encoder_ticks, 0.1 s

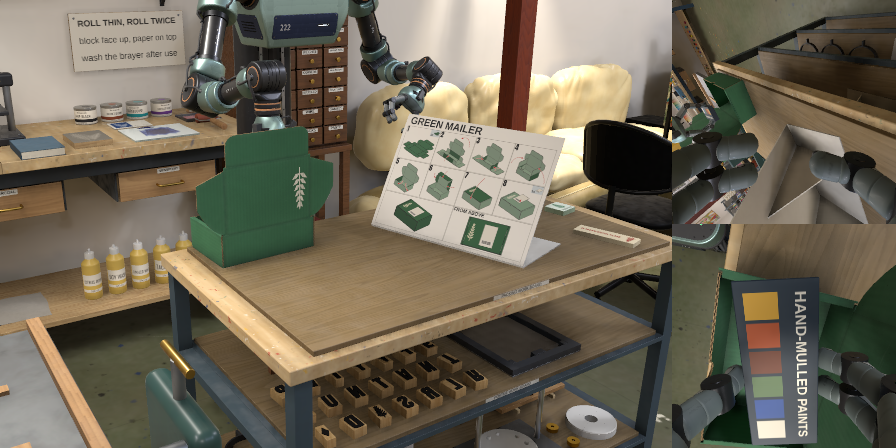R joints 19 26 92 25 -106 -12, 517 -393 168, 9 -2 -100, 97 22 8, 50, tips 0 -36 146, 12 31 146, -12 31 147. L joints -21 30 124 74 -67 -92, 369 142 194, 27 -77 -58, 32 64 -70, 34, tips 0 26 129, 12 -25 130, -12 -25 130. Torso joints 911. Base. Camera 1882 -1299 636, -73 59 -33, 63 78 0
2259,2346,3098,2333,847,1914,50,0,-36,146,12,31,146,-12,31,147,1804,2392,3459,2889,1283,1006,34,0,26,129,12,-25,130,-12,-25,130,911,0,0,2048

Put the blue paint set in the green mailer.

2278,2372,3020,2355,871,1964,35,0,-25,144,12,21,145,-12,21,145,1804,2392,3459,2888,1282,1007,34,0,26,129,12,-25,131,-12,-26,130,911,0,0,2048
